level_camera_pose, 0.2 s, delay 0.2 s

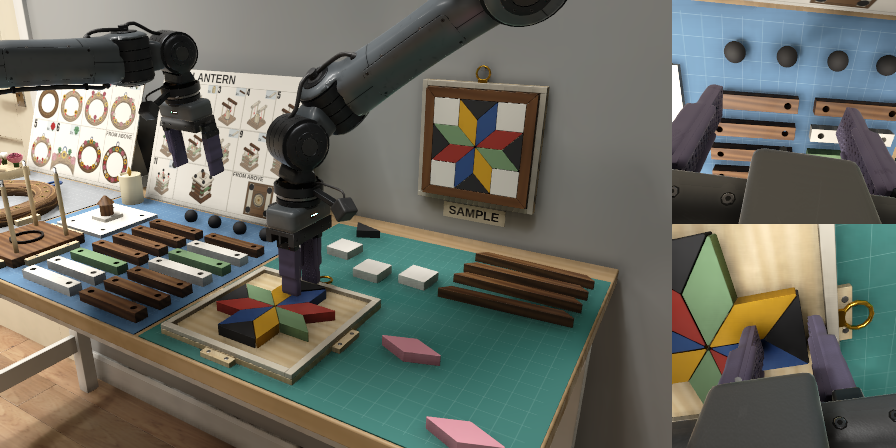R -54 382 780, 0 100 0, 54 0 84, 38. L -264 279 1077, 10 99 13, 79 0 -62, 94. Base. Camera 1219, 0 35 94, 100 1 0
R487595445500600500554500584038 L434570519510599513579500438094 B500500500

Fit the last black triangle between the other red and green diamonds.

R487595445500600500554500584046
